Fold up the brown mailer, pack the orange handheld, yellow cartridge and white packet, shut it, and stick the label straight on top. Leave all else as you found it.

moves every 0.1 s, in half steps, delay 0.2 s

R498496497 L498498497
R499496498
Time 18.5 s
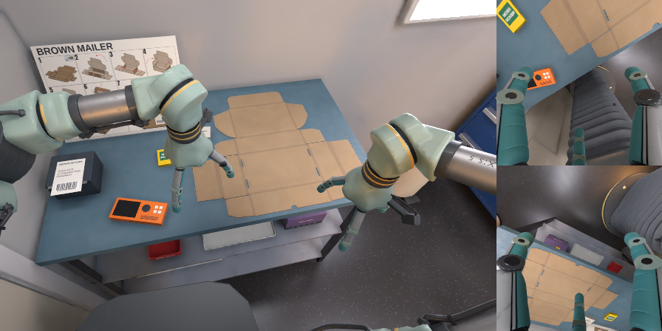C554 R562637321500600499402500482142t500418647i571541647m429541647e602557267 L475631338500600500598500518142t500582647i571459647m429459647e410578312

R502498499501500502500
R505498503504502502500
R511498507507504505500
R516498510508506507500
R521500514510506510500
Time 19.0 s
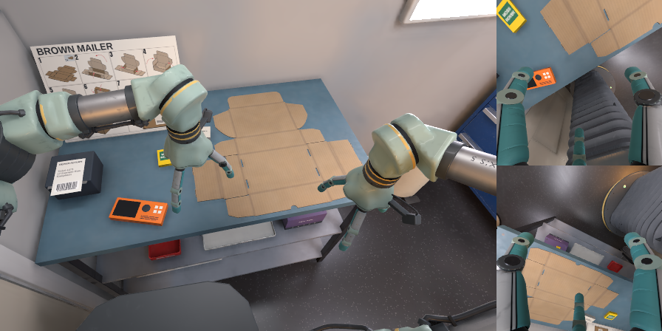C554 R563637322499600500402499483142t500418647i571541647m429541647e603558266 L475631338500600500598500518142t500582647i571459647m429459647e410578312

R524500517513506510500e529544482
R527504522514506512500e535554480
R528506526515508513500e536564482
R529510531517508515500e536574484
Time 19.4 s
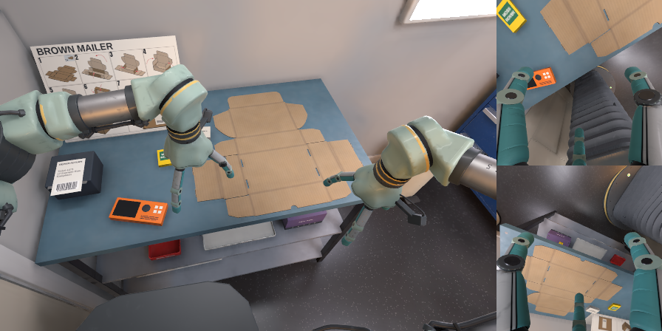C554 R566637325494600507401495486142t500418647i571541647m429541647e606562263 L475631338500600500598500518142t500582647i571459647m429459647e410578312

R526514536519508518500e535580486
R521518540519506518500e532588493
R516522546520504520500e528594501
R508528552519502521500e524604514
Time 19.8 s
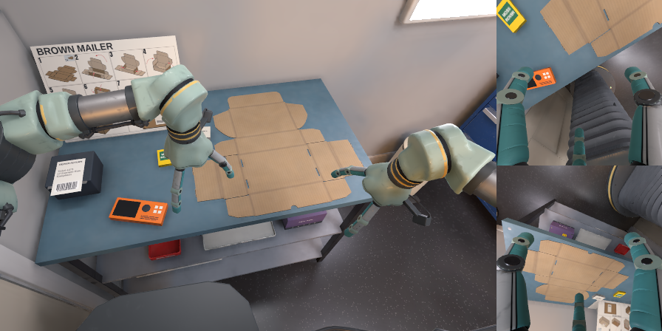C554 R571639330486598515401488489142t500418647i571541647m429541647e613574259 L475631338500600500598500518142t500582647i571459647m429459647e410578312

R497530561520500520500e518606524
R485530568519496518500e511610540
R471528573521494517500e502606554
R457524582520490515500e492606565
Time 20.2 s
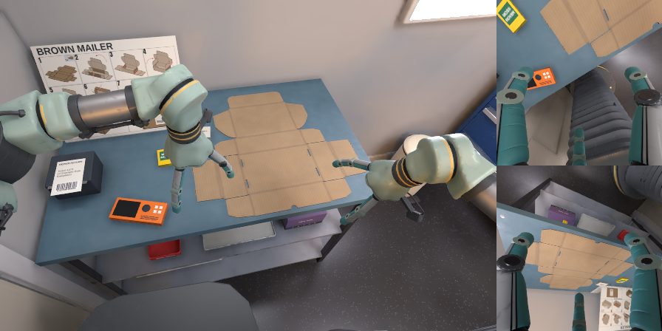C554 R572644341473592528404476488142t500418647i571541647m429541647e617590260 L475631338500600500598500518142t500582647i571459647m429459647e409578312

R442520588520486512500e480596579 Le503500500
R428512592520484510500e470586592
R413502596522480506500e459570603
R400492599524478502500e449552611
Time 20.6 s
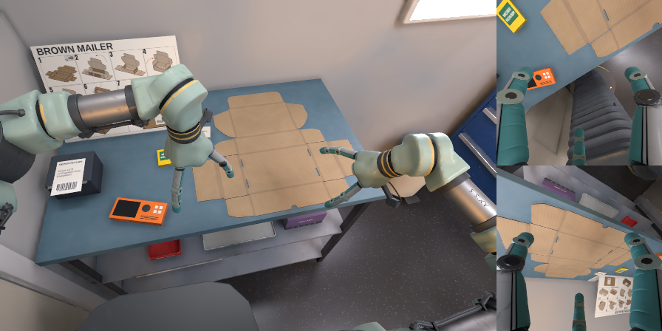C554 R567648353465587535407469481142t500418647i571541647m429541647e617606269 L475631338500600500598500518142t500582647i571459647m429459647e409578312

R391482598525476496500e444532610
R383470594525474493500e435512615
R379458589527472489500e429500611
R379448582527472486500e424484608
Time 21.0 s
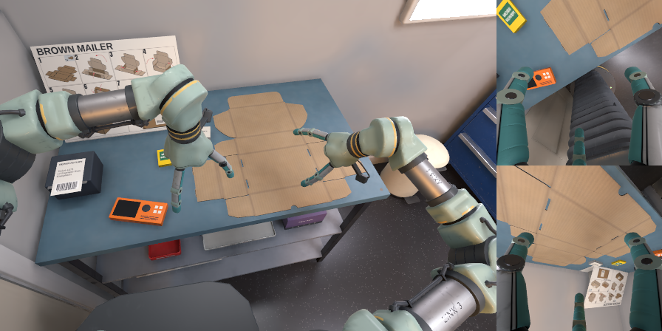C554 R549648372458581541411472464142t500418647i571541647m429541647e609616286 L475631338500600500598500518142t500582647i571459647m429459647e409578312

R380440574528472481500e422472599
R382432567528474478500e419456594
R389426559530476477500e419446584 Le507504502
R397422553530478474500e421440572 Le507504502
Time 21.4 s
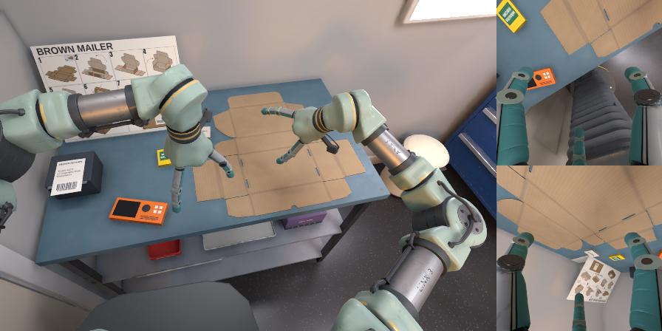C554 R532642385457578545416483449142t500418647i571541647m429541647e598614304 L475631338500600500598500518142t500582647i571459647m429459647e409578312

R405420544530480474500e424438562
R414422537529484475500e430432550
R422424530527486476500e434438542
R434428526526488477500e439438532
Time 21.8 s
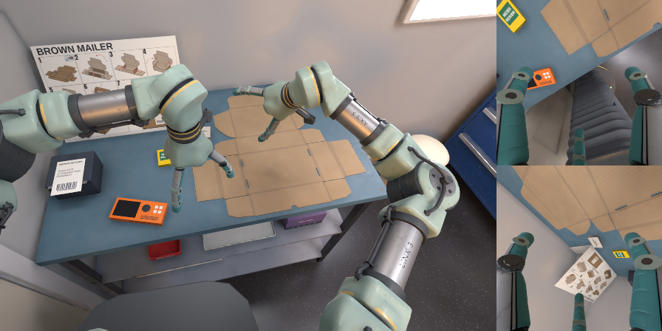C554 R512628396462576553424507435142t500418647i571541647m429541647e585605317 L475631338500600500598500518142t500582647i571459647m429459647e410578312

R444434519522490480500e446444525
R454442516519492482500
R462450510516494485500
R472460507513494487500
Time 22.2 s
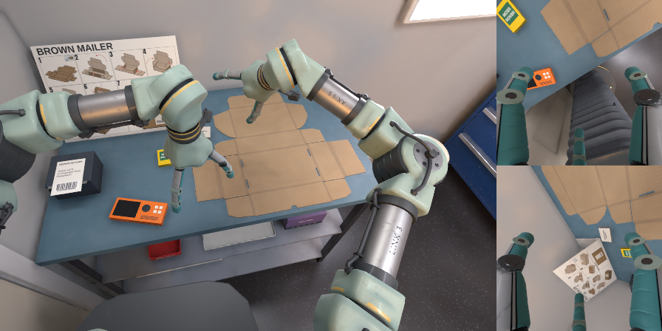C554 R502618400467573560430524433142t500418647i571541647m429541647e575594323 L475631338500600500598500518142t500582647i571459647m429459647e410578312

R480472503
R490484500505498496500
hold
hold
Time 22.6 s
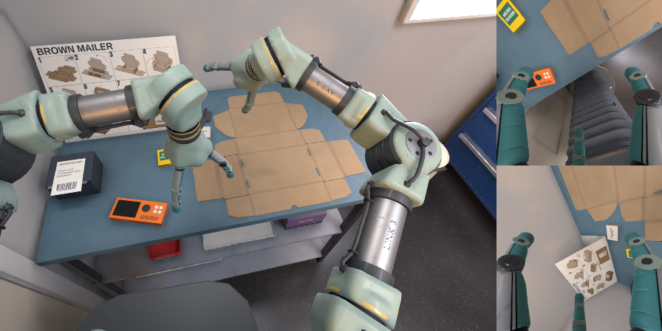C554 R497611403470570565435535433142t500418647i571541647m429541647e570588324 L475631338500600500598500518142t500582647i571459647m429459647e410578312

R498496497
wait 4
R496494495
hold
hold
R498496494
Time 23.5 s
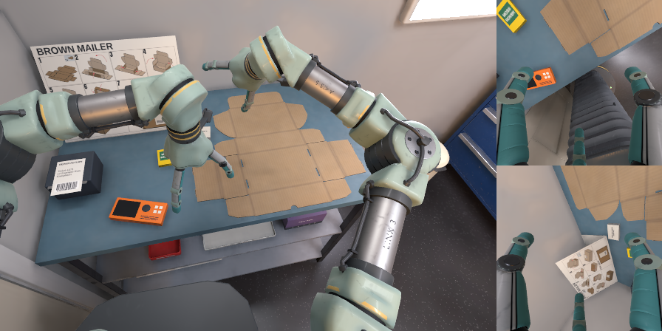C554 R497610403470570565435536433142t500418647i571541647m429541647e569588324 L475631338500600500598500518142t500582647i571459647m429459647e410578312

hold
hold
hold
B500499500
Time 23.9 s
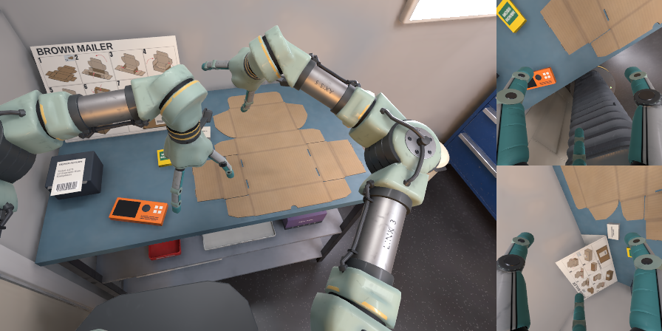C554 R497610402470570565435536433142t500418647i571541647m429541647e569588324 L475631338500600500598500518142t500582647i571459647m429459647e410578312

B499493501
B497485501
B495475502
B494466502
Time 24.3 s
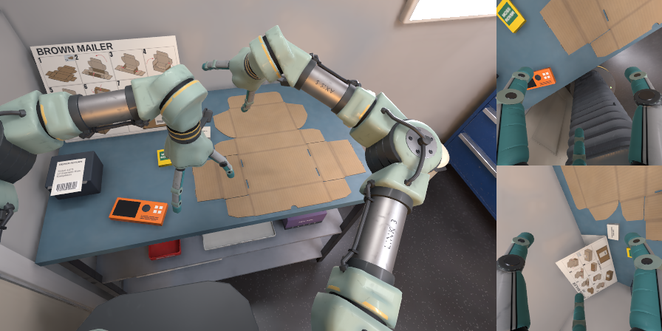C554 R497610402470570565435536433142t500418647i571541647m429541647e570588324 L475631338500600500598500518142t500582647i571459647m429459647e411578312

B493457503
B492450504
B491445505
B490440505
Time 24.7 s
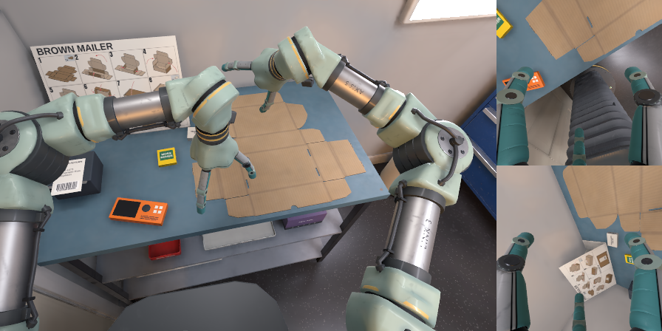C554 R512610402470570565436536432142t500418647i571541647m429541647e583588325 L490631338500600500598500518142t500582647i571459647m429459647e424578311

B489437505
B489435505
B489434505
B489434505
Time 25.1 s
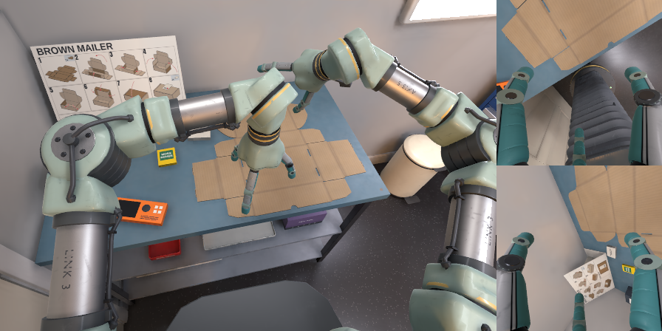C554 R532610403469570565437536431142t500418647i571541647m429541647e606588327 L511631339500600500598500520142t500582647i571459647m429459647e447578311

B489436505
B489440505
B490444504
B491450504
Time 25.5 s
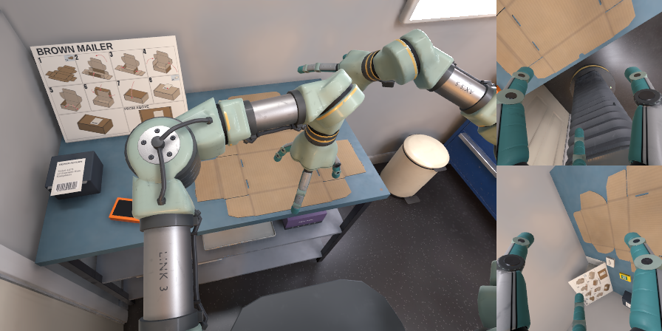C554 R560610405468570564438535430142t500418647i571541647m429541647e632588329 L540631340500600500598500521142t500582647i571459647m429459647e473578311

B493457503
B494466503
B496474502
B497483502
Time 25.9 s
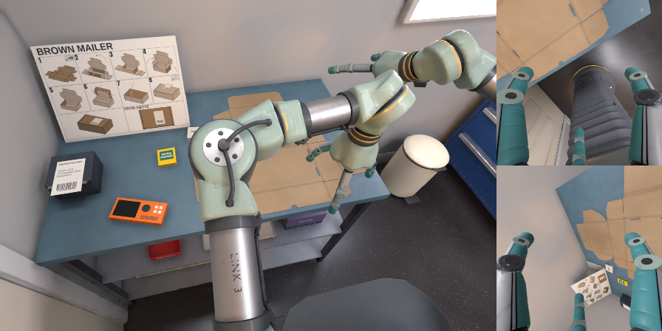C554 R578610405467569564438535430142t500418647i571541647m429541647e652587331 L560631341500600500597500522142t500582647i571459647m429459647e493578311

hold
hold
R495496497
hold
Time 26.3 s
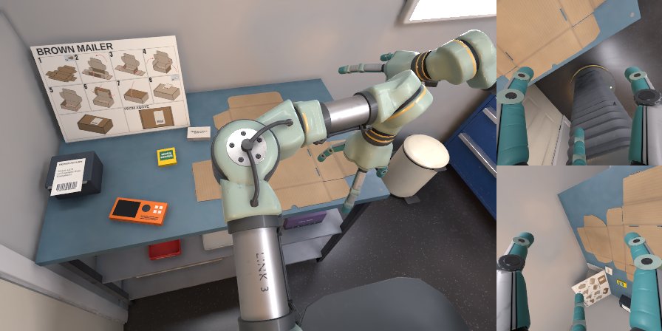C554 R584610406467570564439535429142t500418647i571541647m429541647e659587332 L565631341500600500597500523142t500582647i571459647m429459647e501578311

hold
hold
hold
hold
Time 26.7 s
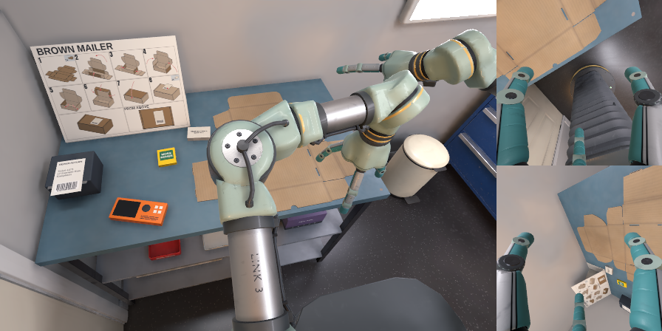C554 R583610406467570564439536429142t500418647i571541647m429541647e659588332 L564631341500600500597500523142t500582647i571459647m429459647e501578311

hold
hold
hold
hold
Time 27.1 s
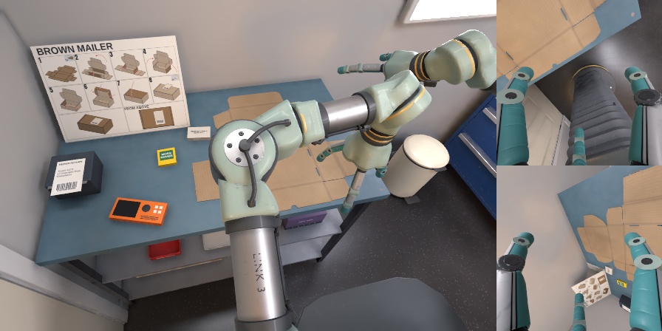C554 R583610406467570564439536429142t500418647i571541647m429541647e660588332 L564631341500600500597500523142t500582647i571459647m429459647e501578311

R496514508 L485502507502490496500t500497500i497502500m503502500
R493536523 L468506517504478492500t500488500i490506500m510506500
R486574547 L438516538506460485500t500488500i490506500m510506500
R482604568 L415524554508444481500t500490500i491505500m510505500
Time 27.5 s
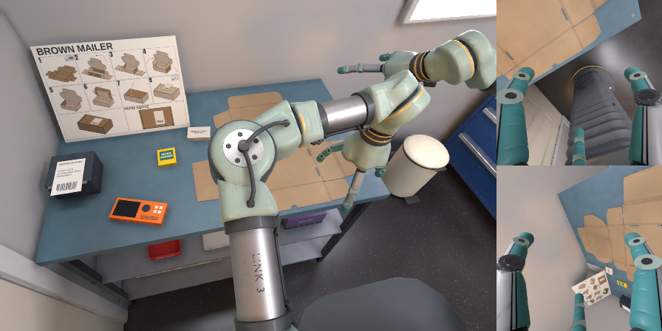C554 R583611407467570564439535429142t500418647i571541647m429541647e659588332 L564632342501600500597499525142t500580647i569460647m431460647e501578311

R480626582 L399530566510432477500t500493500i491505500m510505500
R481634586 L393532568511426476500t500495500i490506500m510506500
R483634585 L392532569511424476500t500495500i497502500m503502500
R483632582 L392532569511424476500t500494500i496502500m503502500
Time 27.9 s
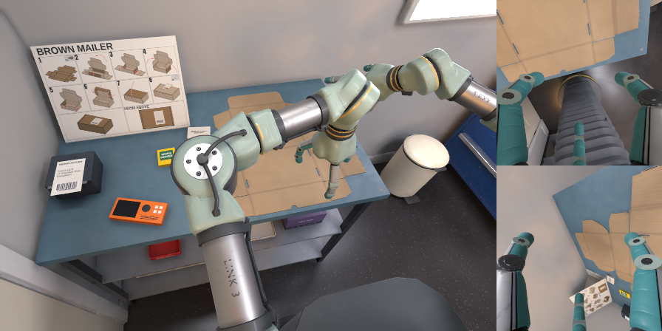C554 R580629418467570563439535429142t500418647i571541647m429541647e654597336 L550636351511599507583487554114t500566647i556468647m445468647e488585309

R484624571 L392532569510424474500t500499500m503502500
R487612558 L392532569512424473500t500495501i485508500m515509500
R492592535 L392532569512424473500t500498500i499501500m501501500
R495570517 L392532569513424475500t500495500i496503500m504502500
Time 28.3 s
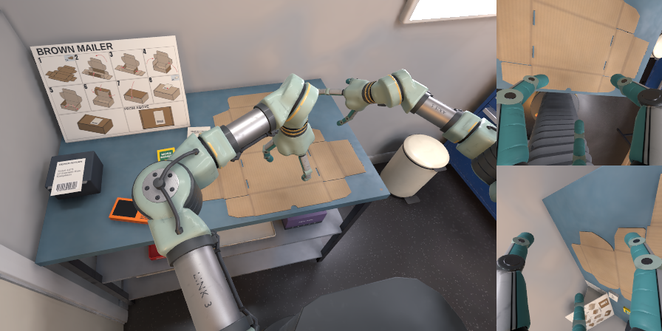C554 R578651432467570563439535429142t500418647i571541647m429541647e643611339 L533642364519596519550473583103t500562647i551470647m450471647e473595305

R500542503e477528500 L393532568511424476500t500499499i506497499m494496499e464566477
Re486512501 L395532570511424476500
L397532570511424476500
L396534571511424476500m498499500
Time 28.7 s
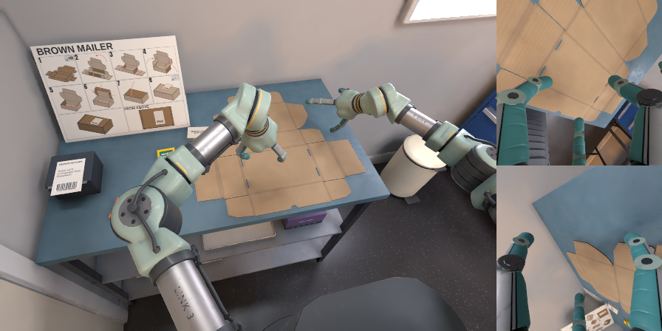C554 R577662436467570564439535429142t500418647i571541647m429541647e637619340 L517646375522592533511464593094t500557647i547473647m454473647e463606299

L396532571511424476500
R499496496 L396532571513424475500
L397532570513424475500
R499496496502500499500 L401532568511426476500
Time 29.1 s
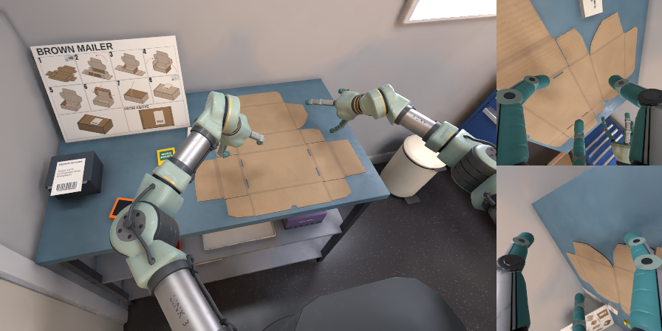C554 R577663436467570564439536430142t500418647i571541647m429541647e637619340 L497653389516586549460461583100t500558647i550471646m450471646e461615297

L412528559511434479500
L425528551508442481500
L436532545508450484500
L444540539507456487500
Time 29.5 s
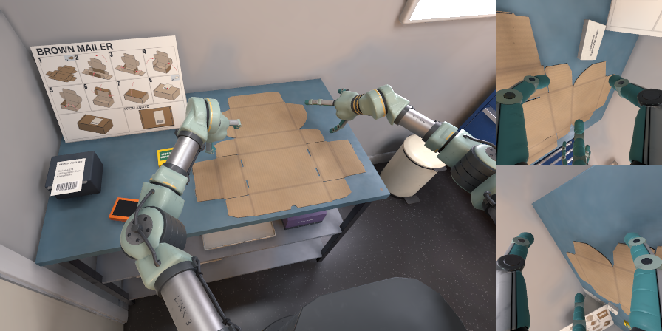C554 R577663436467569564439536430142t500418647i571541647m429541647e637619340 L481658401506581558425465556100t500558647i550471646m450471646e463621298

L461546525505470491500
L481546512
L494534502
hold
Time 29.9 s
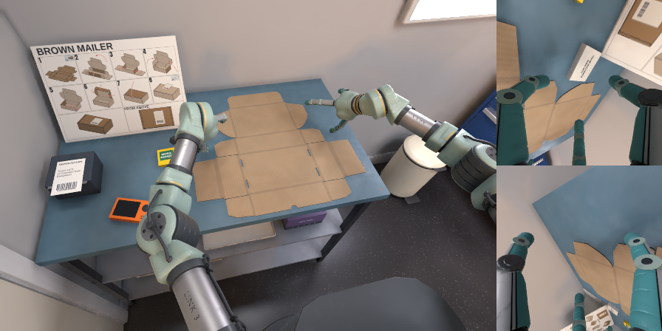C554 R577663436467569564439536430142t500418647i571541647m429541647e637619340 L472664407498579561413469538100t500558647i550471646m450471646e468624300

hold
hold
hold
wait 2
R502498496 L502494493
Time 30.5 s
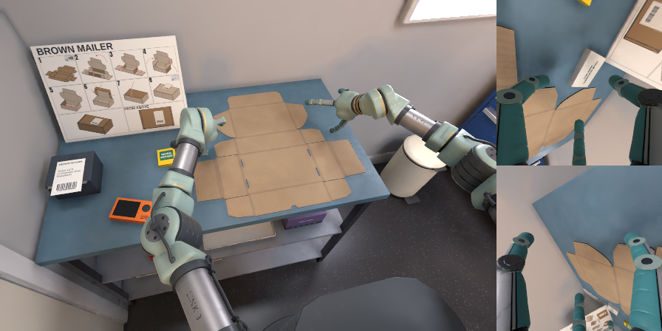C554 R577663436467569564439536430142t500418647i571541647m429541647e637619340 L471669408498579562412470535100t500558647i550471646m450471646e469627301

hold
hold
R502496496
L502496496
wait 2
R501508494 L501508494
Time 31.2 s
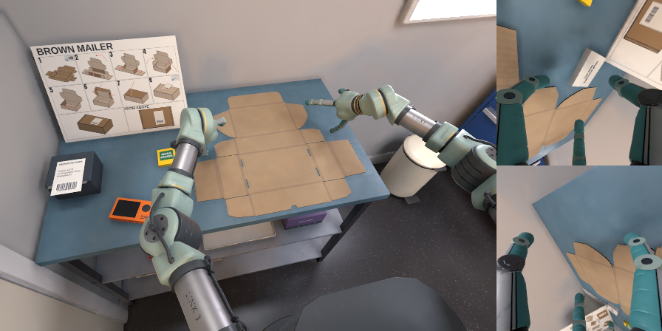C554 R577663436467569564439536430142t500418647i571541647m429541647e637619340 L472669408498579561412470536100t500558647i550471646m450471646e469627300

R498518491 L504518492
R493522478 L516522485
R484514467 L528514478
R482506461 L535504473
R484500460498502501500 L533498471
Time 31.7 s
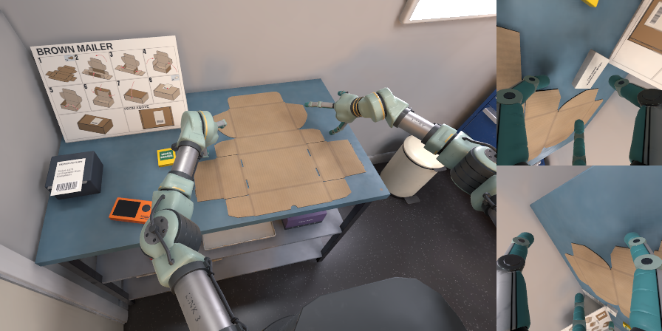C554 R577665435467569564439536430142t500418647i571541647m429541647e637620340 L472671407498579561412470536100t500558647i550471646m450471646e469629300

R494500459493504498500 L528496465503506500500
R502502458488506494500 L525496455506514501500
R512504447485508491500 L524496433507520499500
R517506434484510492500 L526496416509524498500
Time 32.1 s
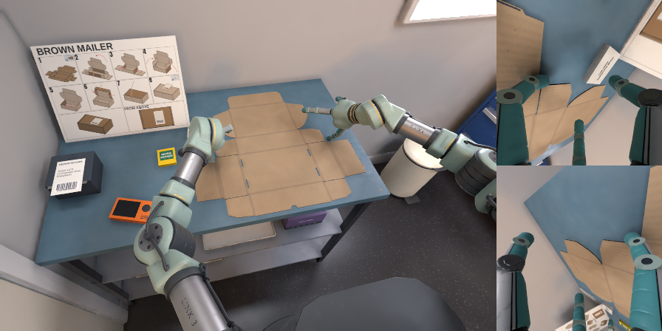C554 R574667429468570564438536430142t500418647i571541647m429541647e641621339 L478672403498579562412469536100t500558647i550471646m450471646e465631297

R520506426484510492500 L527496408509524498500i502498501
R522506422482510494500 L529496404509524498500
R524508420481510492500i502502499 L530496405507524499500i503498500
R524508423481510492500 L530496405507524499500i503497500
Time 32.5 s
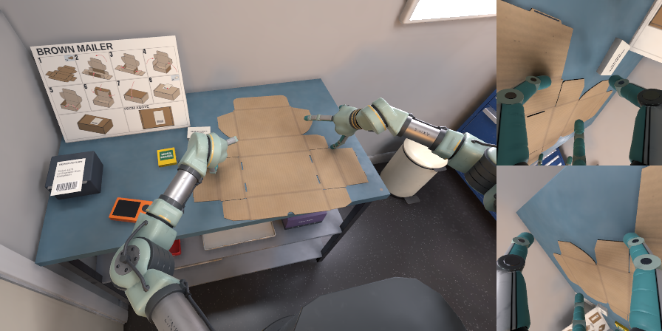C554 R576668419474577559436532430142t500418647i569540647m429541647e645618338 L482671391505576565417467545099t500558647i549472646m450471646e455635286

R522508434481510492500i503502499 L526496416509524498500
R518508448482510494500 L521496433508522497500i504497500
R511506466486508495500i503502498 L514498456506516498500i504497500
R506502482i503502498
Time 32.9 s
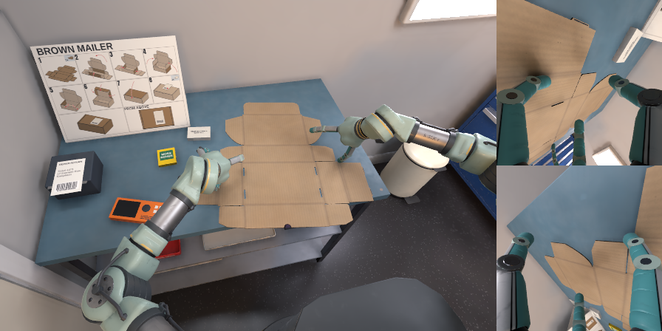C554 R580670407481583552433528431142t500418647i569540647m429541647e650616337 L487671376514572567423465554099t500558647i549472647m450471646e446638274

Ri503502498
Li504496499
Li505496499
hold
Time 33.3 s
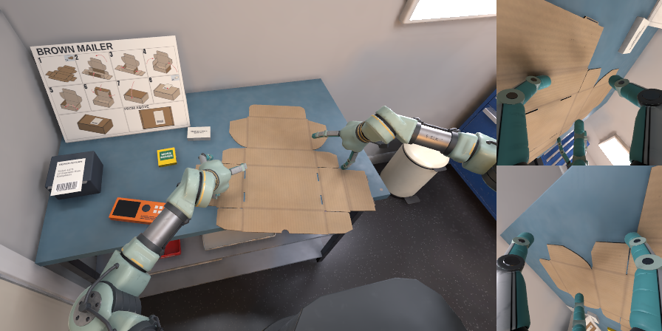C554 R582671403485587548432525432142t500418647i571541646m429541647e651615337 L488671370520570568427464558099t500558647i549472647m450471646e444639269

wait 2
Ri501501500 Li506496499
R500496500
hold
Ri500500501 Li506496500
Ri499499501
hold
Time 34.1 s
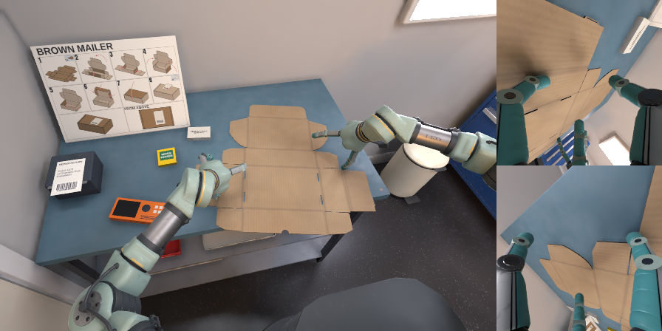C554 R582671403485587547432525432142t500418647i573542646m429541647e650615337 L489671370520570568427464558100t500558647i550471646m450471646e444639269

Ri498499500
R502488499 L502490499i506495500
R502468499 L500470500
R509452508500496500500 L495450519497494500500
R524448527500490500500 L482438558494484499500i501499500
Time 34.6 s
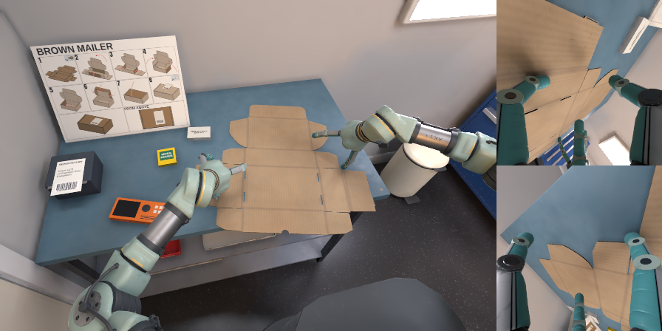C554 R582671403485587547432525432142t500418647i571541647m429541647e650614337 L489670370520570568427464558100t500558647i550471647m450471646e444639269

R532468534500486500500 L471446599490474500500i497503500
R527504527 L461466629487464503500i496504500
R513526513 L460488638485462504500i496503500
L461506629485464504500
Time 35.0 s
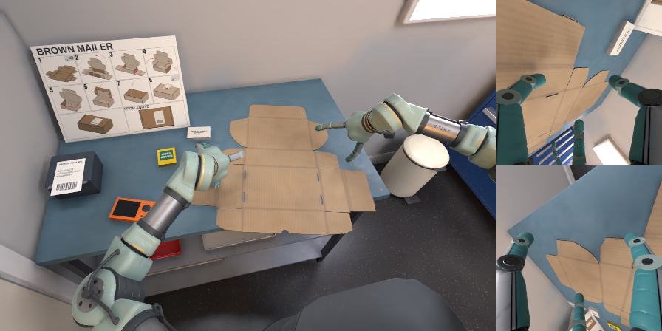C554 R584664406483587547434525429142t500418647i571541647m429541647e652611337 L486663378516572567423466554104t500558647i554468647m450471646e446634276

L468522599490472503500
L480538556494482502500
L490538523
L495526504
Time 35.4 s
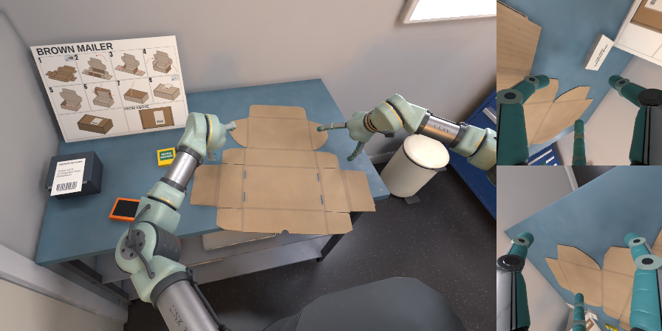C554 R586667408481587546436525427142t500418647i571541647m429541647e652613337 L479663400502578562414469541101t500558647i551471647m450471646e461627295

hold
R500498497
hold
hold
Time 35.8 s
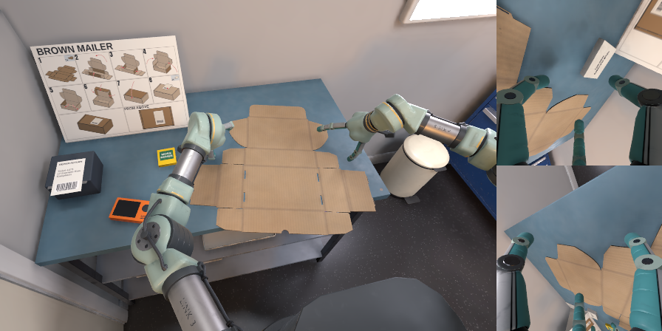C554 R586667408481587546436525427142t500418647i571541647m429541647e652613337 L478668403499579562413469538100t500558647i550471647m450471646e465629297

hold
R499510498e490506503 L499510498
R495522497e488512501 L499522498
R485526487e487512503 L509526488
R476520476 L520518477
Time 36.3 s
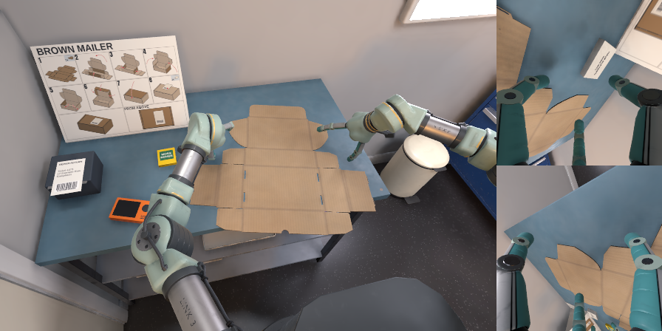C554 R586668408481587546436525427142t500418647i571541647m429541647e652613337 L478669403499579562413469538100t500558647i550471647m450471646e465629297

R470510468 L525510467
R471500467 L526502462
R477500474500502500500 L521498446504510499500
R486500485501504502500 L512496422509522498500i502498500
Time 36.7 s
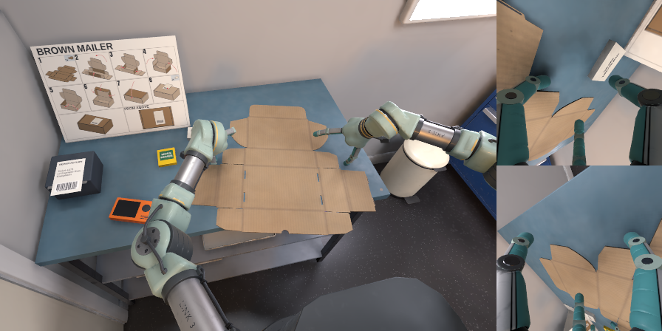C554 R583671406482587546436525427142t500418647i570539647m429541647e651614337 L480673401499579562413469538099t500558647i549472647m450471646e464632295

R491500492501506502500i501503499 L507496393512532499500i503498500
R489500493501508502500 L507496375514536499500
R488500491500508500500i501504499 L508496374513536497500i505498500
R488500491500508500500 L508496387513536497500i506497499
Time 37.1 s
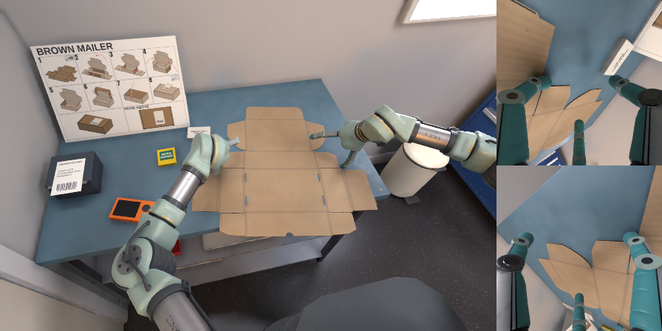C554 R580671403482587547435525428142t500418647i571539647m429541647e650614337 L483672390505576565416468544098t500558647i547472647m450471646e455636286

L508496423509526498500
R495500497501504502500 L505498458i506496499
Ri501503500 Li506496500
R502500499 Li506497500
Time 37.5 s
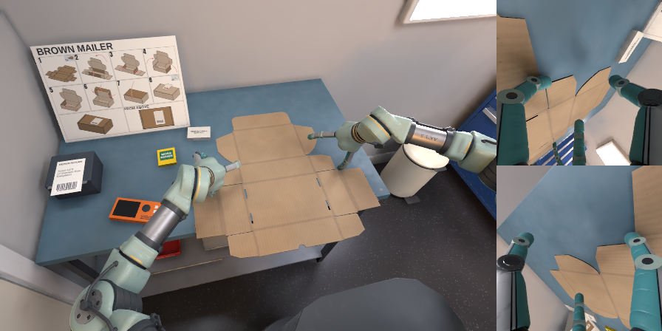C554 R578671402484587547432525431142t500418647i571541647m429541647e648614338 L484671371518571568426464557099t500558647i548472647m450471646e443639268

Li506496500
Ri500503499
R499492498 L500492500t500491500i494503500m507504500
R497474502500502500500 L500474503t500488500i490505500m511506500
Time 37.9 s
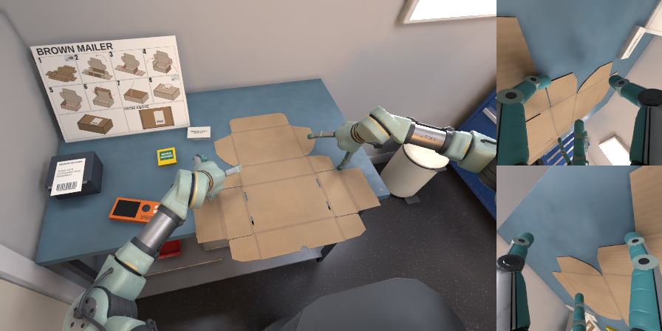C554 R578671402484587547432525431142t500418647i571541647m429541647e648614338 L485671369520571568427464558099t500558647i549472647m450471646e442639267

R475466491493502498500 L509458483502508499500t500489500i490505500m510506500
R444470468481504495500i500499500 L527448443505520496500t500494500i490506500m510506500
R412488442470506491500i500498500 L544456400506532495500t500494500i495503500m505503500e461480434
R394504426464506490500 L554464371508538494500t500494499i492505499m508505499e456480415
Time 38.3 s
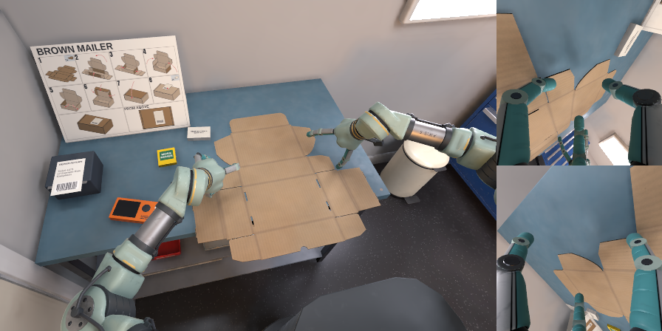C554 R576668402485588545432524431142t500418647i571544646m429541647e646612339 L485667369521571568428464560078t500547647i541477647m459476647e442637267

R386512422463506488500i500499500 L557474359508542494500t500498500i497501500m502502500e457478406
R387518421460506488500 L559484352509544493500t500498500m501501500
R388520422460508488500 L555498350509546493500t500490498i488506497m511506497
R395522425461508490500 L547512349509546493500t500497500i499501500m502501500
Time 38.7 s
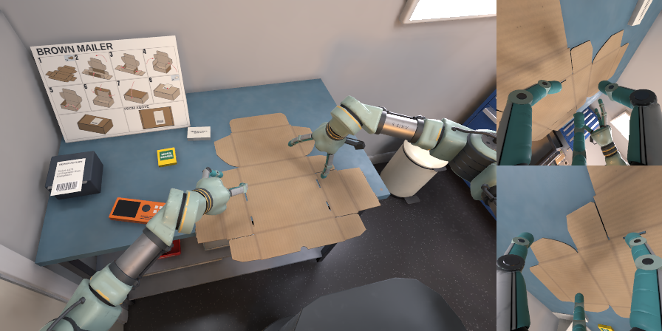C554 R559669390492596527430514430142t500418647i571542646m429541647e629609342 L494662348537567564441463572064t500542646i534480646m466481646e435634254

R412530437468506492500 L537524349508546494500t500495500i493505499m508504499
R443540456 L529536353508544494500t500503501i505498501m496497501
R472546477490502497500 L523536373508538494500m496498501
R493546491 L518530402506530495500
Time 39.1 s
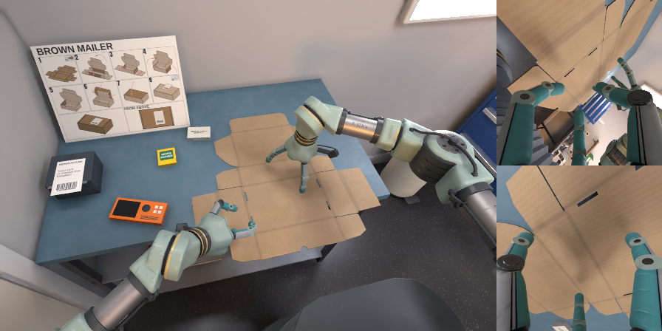C554 R541674377499600506428503431142t500418647i571542646m429541647e606609340 L502664323555562556460461583052t500536646i528484646m472484645e429630235

R500534497 L512518440503518498500
R502520499 L507508469
hold
R503508498i499499501 L502500496500502500500
